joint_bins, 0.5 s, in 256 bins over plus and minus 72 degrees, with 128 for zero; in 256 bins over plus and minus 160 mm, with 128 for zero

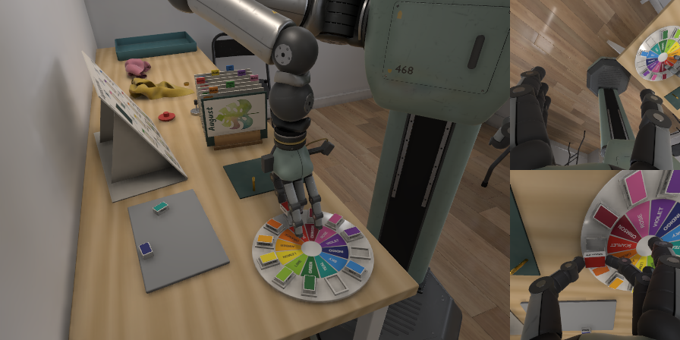R joints 111 41 -115 131 -72 5 117, 398 -179 55, 0 0 -100, 49 87 0, 26, tips 0 -23 145, 23 78 145, 0 21 146, -23 79 145. L joints 155 33 -127 113 -75 49 -111, 442 199 319, 0 0 -100, 0 -100 0, 126, tips 0 76 145, 23 -74 147, 0 -74 147, -23 -74 147. Torso joints 646. Base. Camera 886 87 515, -68 -48 -56, -56 83 -3

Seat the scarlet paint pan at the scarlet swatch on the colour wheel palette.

127 127 126 130 131 125 139 24 128 128 128 128 128 128 128 128 128 128 128 128 128 128 128 128 128 128 128 255 128 128 128 128 128 128 128 128 128 128 128 128 128 128 128 128
